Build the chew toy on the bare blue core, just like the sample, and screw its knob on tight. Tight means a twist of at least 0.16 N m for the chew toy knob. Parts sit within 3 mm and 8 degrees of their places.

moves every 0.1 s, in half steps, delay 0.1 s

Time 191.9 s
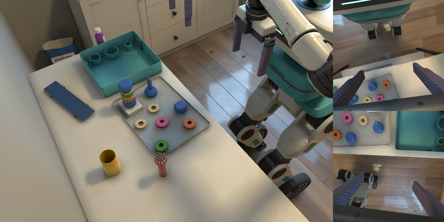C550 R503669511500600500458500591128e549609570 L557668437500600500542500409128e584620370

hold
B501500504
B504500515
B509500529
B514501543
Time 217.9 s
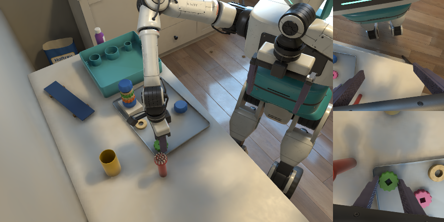C550 R479732402500600500466500594051e481625465 L566668393500600500582500442128e624620349

R487442574500508500500
R483444589500508500500
R485448595501506499500
R485450595504506499500
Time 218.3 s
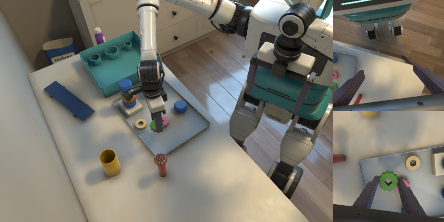C550 R477721416499600499470501595051e482620483 L566668394500600500582500442128e624620349

R484450596503506500500e511526614
R483450598503508500500
R484454594503508500500
R489468568e509560571
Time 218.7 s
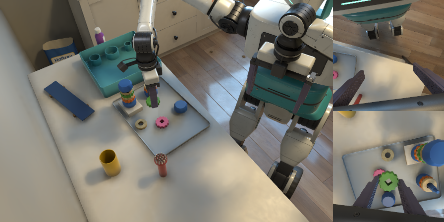C550 R473709439500600498476502597051e484626510 L566668394500600500582500442128e624620349

R493482544504502499500e502554538
R493490535
R493490533503504500500
R495490531
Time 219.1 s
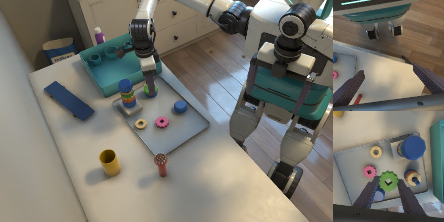C550 R471705448501600499477501597051e485639522 L566668393500600500582500442128e624620349

R496490530e506532517
R495492534
R491498558501504501500
R488506578500508500500
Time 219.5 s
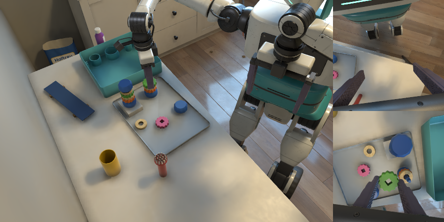C550 R470703456500600500479500598051e488644527 L566668393500600500582500442128e624620349

R488512575
R491518558500504500500
R495514534
R499504513
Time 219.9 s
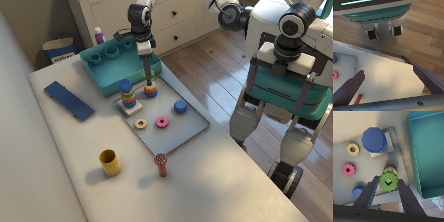C550 R468706470500600499483501599051e501629536 L566668394500600500582500442128e624620349

R500500503
hold
hold
R500506500
R500514500
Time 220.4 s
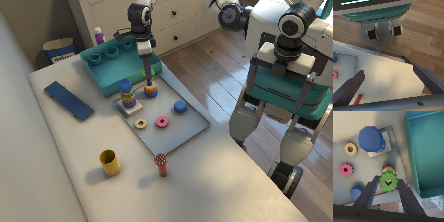C550 R468706471500600500483500599051e502628537 L566668394500600500582500442128e624620349

R500520500
R500522500
R500522500
R500522500
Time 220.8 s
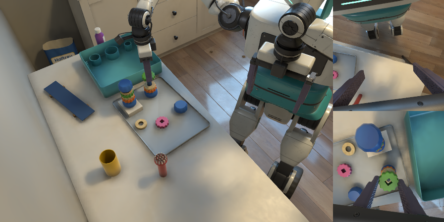C550 R468711471500600500483500599051e502629537 L566668394500600500582500442128e624620349

R500522500
R500524500
R500528500
R500530500
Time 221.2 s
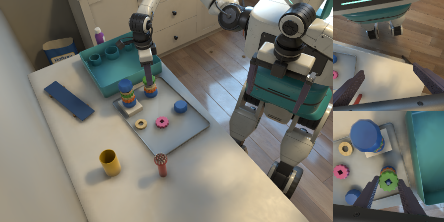C550 R468716471500600500483500599051e501630536 L566668394500600500582500442128e624620349

R500522500
hold
hold
R500500500500500500516
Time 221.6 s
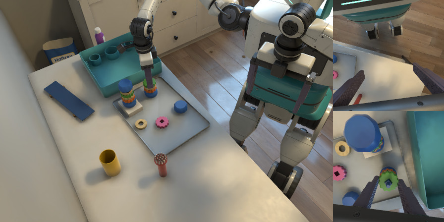C550 R468720471500600500483500599051e500630536 L566668394500600500582500442128e624620349

hold
hold
hold
hold
R500488500
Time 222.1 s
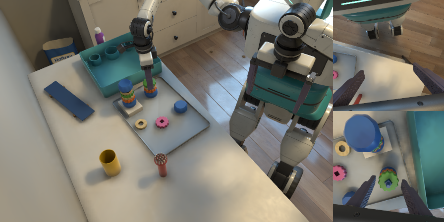C550 R468720471500600500483500599067e500630536 L566668394500600500582500442128e624620349

R500470500500498500500
R500444497500494500500
R501422496500492500500
R505432474500490500500
